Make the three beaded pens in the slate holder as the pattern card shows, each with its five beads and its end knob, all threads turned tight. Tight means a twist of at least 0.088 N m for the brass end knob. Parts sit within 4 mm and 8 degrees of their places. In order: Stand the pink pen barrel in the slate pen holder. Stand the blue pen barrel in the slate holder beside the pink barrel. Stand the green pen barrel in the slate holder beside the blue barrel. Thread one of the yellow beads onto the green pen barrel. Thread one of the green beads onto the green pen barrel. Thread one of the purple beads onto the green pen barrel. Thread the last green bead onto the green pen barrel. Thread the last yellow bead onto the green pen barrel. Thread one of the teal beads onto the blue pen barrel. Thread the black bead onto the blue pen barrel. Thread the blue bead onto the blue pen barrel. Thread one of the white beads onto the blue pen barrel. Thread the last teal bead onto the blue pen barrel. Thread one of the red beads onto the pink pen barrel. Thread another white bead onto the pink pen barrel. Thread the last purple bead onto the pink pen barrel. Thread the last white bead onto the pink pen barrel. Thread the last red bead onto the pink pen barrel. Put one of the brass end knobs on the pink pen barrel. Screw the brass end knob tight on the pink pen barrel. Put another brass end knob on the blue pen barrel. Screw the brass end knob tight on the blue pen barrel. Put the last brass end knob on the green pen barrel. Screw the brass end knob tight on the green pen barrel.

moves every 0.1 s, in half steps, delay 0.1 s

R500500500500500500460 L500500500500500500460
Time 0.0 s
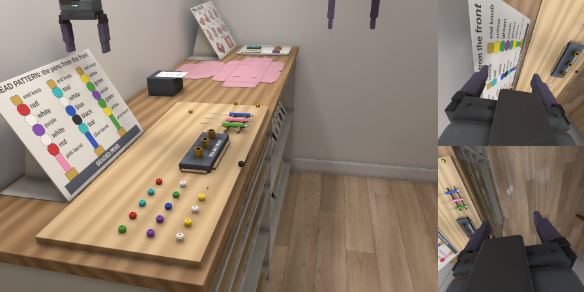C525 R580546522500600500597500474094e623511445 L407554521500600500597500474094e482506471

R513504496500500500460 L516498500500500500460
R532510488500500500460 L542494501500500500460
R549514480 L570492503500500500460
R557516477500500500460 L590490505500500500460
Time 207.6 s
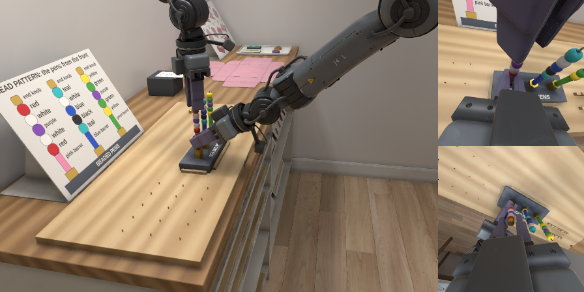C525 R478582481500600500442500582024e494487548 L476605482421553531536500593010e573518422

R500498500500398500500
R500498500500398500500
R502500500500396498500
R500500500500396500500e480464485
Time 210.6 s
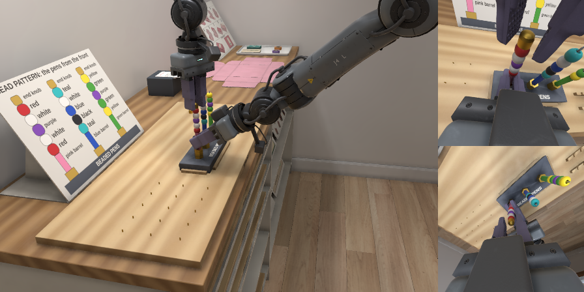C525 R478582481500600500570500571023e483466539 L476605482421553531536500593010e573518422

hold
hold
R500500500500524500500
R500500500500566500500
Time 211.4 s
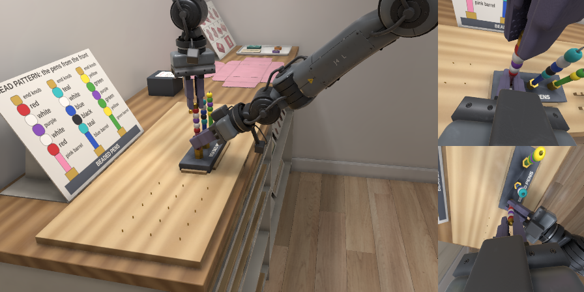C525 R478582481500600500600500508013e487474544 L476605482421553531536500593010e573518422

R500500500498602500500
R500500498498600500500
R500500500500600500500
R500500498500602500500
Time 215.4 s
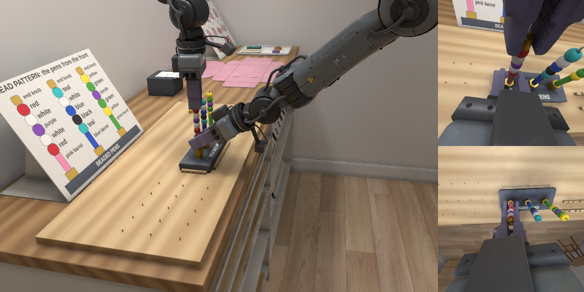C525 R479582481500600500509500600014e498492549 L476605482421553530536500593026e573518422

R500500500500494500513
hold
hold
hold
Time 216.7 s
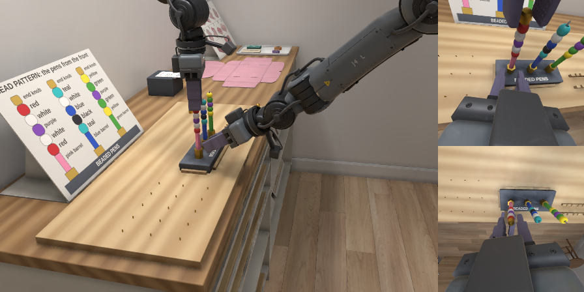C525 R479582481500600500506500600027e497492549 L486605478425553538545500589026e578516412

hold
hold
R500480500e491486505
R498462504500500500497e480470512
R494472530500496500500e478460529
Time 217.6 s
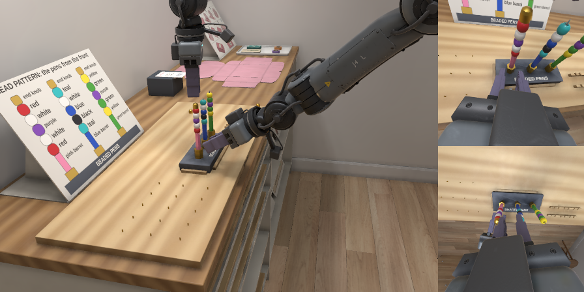C525 R477577496500600500500500600024e496483565 L486605478425553538546500589026e578516412

R487522605500488500500e530486580
R489532601500488500500e537496573
R489538599500488500500e540502564
R488540597500488500500e538498553
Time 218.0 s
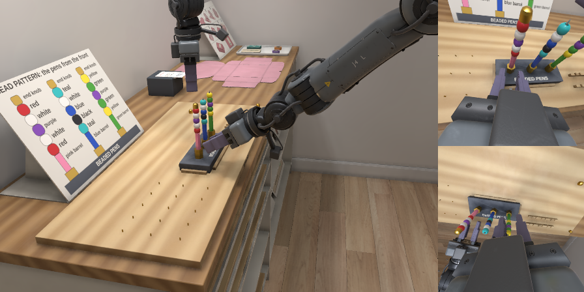C525 R474583519500600500491500600024e504481581 L486605478425553538546500589026e578516412

R488542597500488500500e532494546
R488542597500488500500e529492540
R488542597500488500500e526494534
R488542597500488500500e526496530
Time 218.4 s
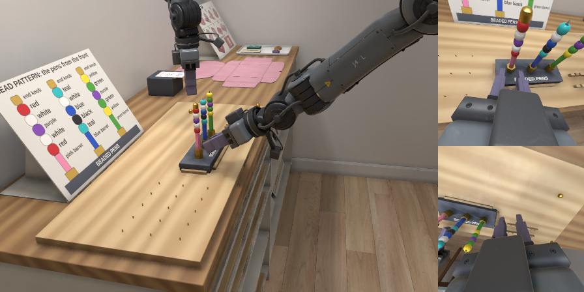C525 R472592541501600500481500598024e510480589 L486605478425553538546500589026e578516412

R490542597500488500500e521498523
R488542597500488502500e516498516
R488540595500490502500
R489536587500490500500
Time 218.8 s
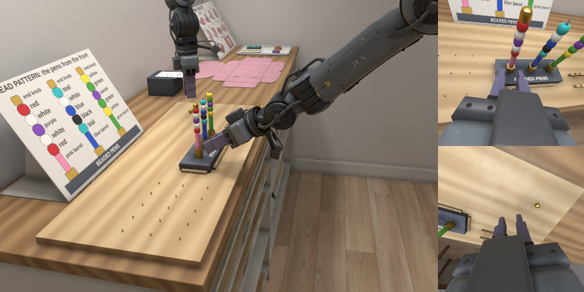C525 R469602563500600500472500596024e514480593 L486605478425553538546500589026e578516412

R491532571500490500500
R492522547
R496512528500498500500
R498506514
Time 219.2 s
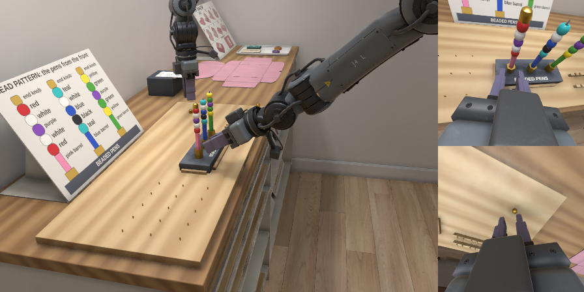C525 R468608577500600500467501594024e515482592 L486605478425553538546500589026e578516412

hold
hold
hold
hold
R502516500
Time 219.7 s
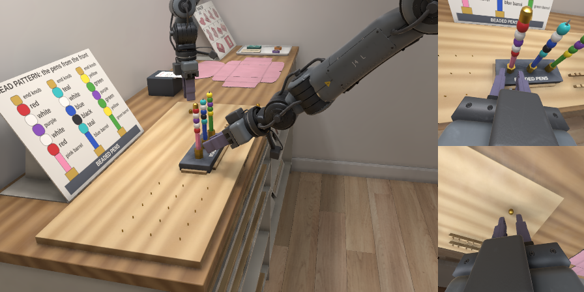C525 R468608578500600500467501594024e515482592 L486605478425553538546500589026e578516412

R502534500
R502546498
R498546498502498502500
R500536500
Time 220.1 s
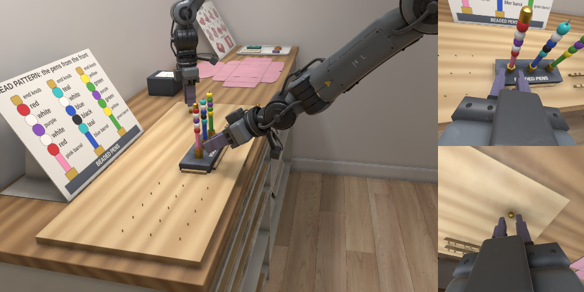C525 R468616578500600500466500594024e514489585 L486605478425553538545500589026e578516412

R500524500500500500500
R500512502
hold
hold
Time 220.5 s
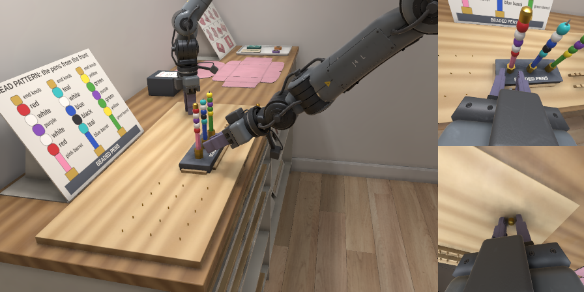C525 R468621578500600500466500594024e513491582 L486605478425553538545500589026e578516412

R500500500500500500495
R500500500
R500500500500500500495
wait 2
R500500500500500500495
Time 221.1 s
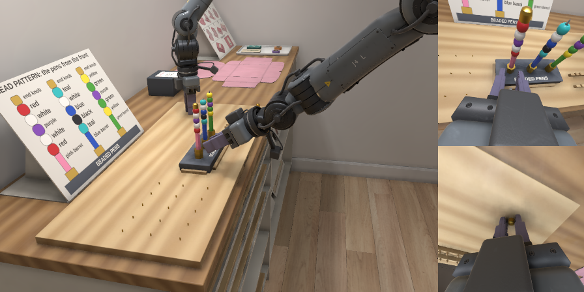C525 R468621578500600500466500594019e513491582 L486605478425553538546500589026e578516412

hold
R500500500500500500495
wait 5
R500500500500500500496
hold
R500500500500500500495
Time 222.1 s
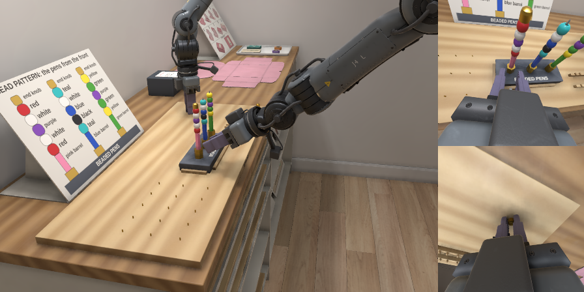C525 R468621578500600500466500594014e513491582 L486605478425553538546500589026e578516412

hold
hold
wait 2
R501476496 L504500517
R502450486e502460545 L510500536
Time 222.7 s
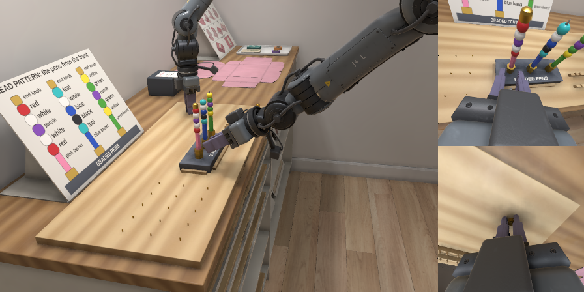C525 R468620577500600500466500594013e514490584 L486605478425553538546500589026e578516413

R507440463e503456543 L513500556
R515444431e502466531 L514500560
R517446413e498476518 L512500546
R517446413e495482509 L507500527500500500500
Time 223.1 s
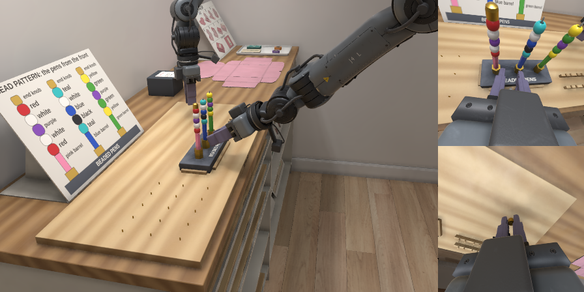C525 R470607566500600500466500594013e514482592 L489606490425553538546500589026e577516421

R515448411e490486501 L502498512
R515448413e485490492
R517448413e483492488
R517448413e478494481
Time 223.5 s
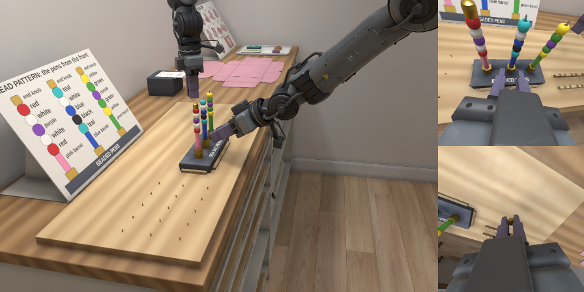C525 R473595547500600500466500594013e511479591 L489605492425553539546500589026e577516422

R515448411e473496474
R515450411e470498468 L500500500
R517452411
R518456410
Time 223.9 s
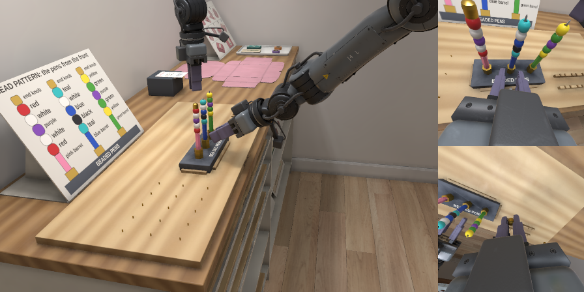C525 R477583527500600500466500594013e505479584 L489605492425553539546500589026e577516422

R518464406
R518474404
R517484411e468510431
R514492425e474506438
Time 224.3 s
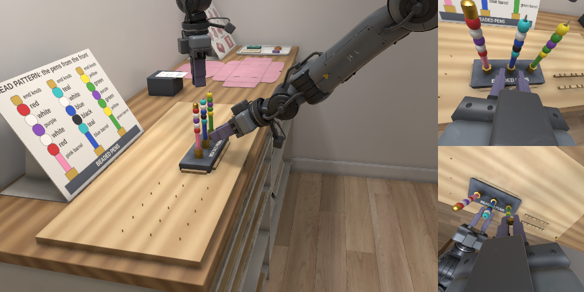C525 R481576506500600500466500594013e498481571 L489605492424553538546500589026e577516422

R509496449e480500455
R506498472e485494474
R502498488e490490487
Re491488493
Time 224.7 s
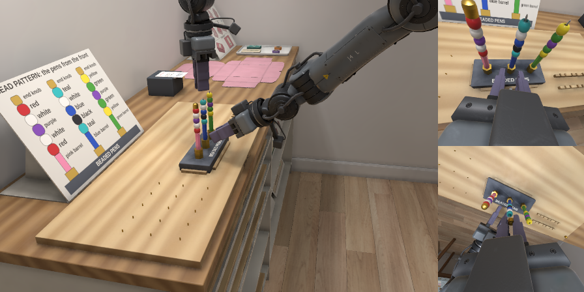C525 R482575496500600500466500594013e494480564 L489605492425553539546500589026e577516422

R502500498
hold
R500500500
hold
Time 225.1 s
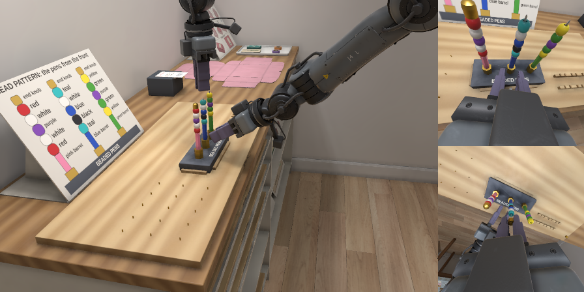C525 R483575496500600500466500594013e493479563 L489605492425553539546500589026e577516422

R500502500
R500510500
R500518502
R500520502
R500520500
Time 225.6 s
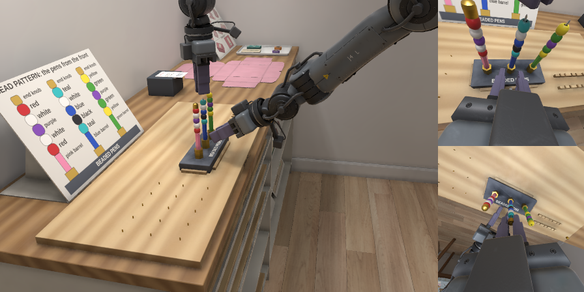C525 R483578496500600500466500594013e494481563 L490605492425553539546500589026e577516422

R502516500
R502510500
hold
hold
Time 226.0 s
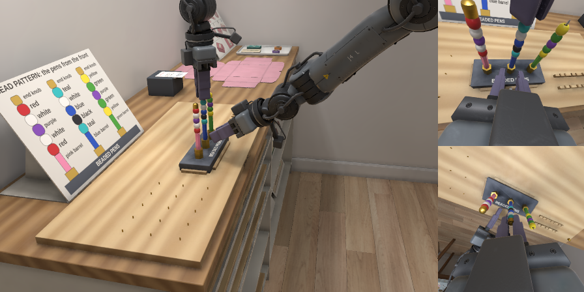C525 R483581496500600500466500594013e495482563 L489605492425553539546500589026e577516422

hold
R498504500500500500490
R498508500
Le489506489
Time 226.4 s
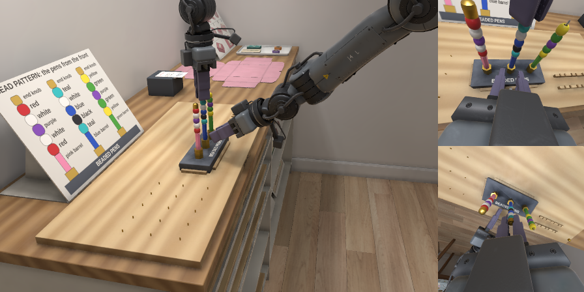C525 R482581496500600500466500594013e495482562 L489605492425553539546500589026e577516422

Le479512475
L500502498e474514470
Le473514472
R502504500500520500500 L491500505500498500500
